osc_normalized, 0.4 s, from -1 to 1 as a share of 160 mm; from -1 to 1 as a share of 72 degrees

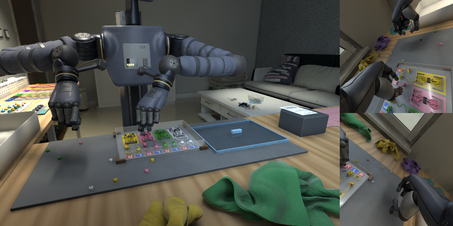R 505 -242 105, 0 0 -100, 100 0 0, 11, tips 17 29 106, 17 66 108, 6 43 74, -10 40 66, -21 39 60. L 495 -42 73, -3 -7 -100, -71 71 -3, 10, tips 15 -29 125, 15 -65 126, 6 -43 74, -10 -41 65, -22 -40 58. Base. Camera 1110 -147 324, -91 28 -30, 29 96 -2

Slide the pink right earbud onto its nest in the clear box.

[0.000, 0.000, 0.000, 0.000, 0.000, 0.000, 0.77, 0.000, 0.000, 0.000, 0.000, 0.000, 0.000, 0.000, 0.000, 0.000, 0.000, 0.000, 0.000, 0.000, 0.000, 0.000, 0.003, 0.035, 0.004, -0.156, 0.146, 0.177, 0.80, 0.000, 0.000, 0.000, 0.000, 0.000, 0.000, 0.000, 0.000, 0.000, 0.000, 0.000, 0.000, 0.003, 0.003, 0.007, 0.000, 0.000, 0.000]
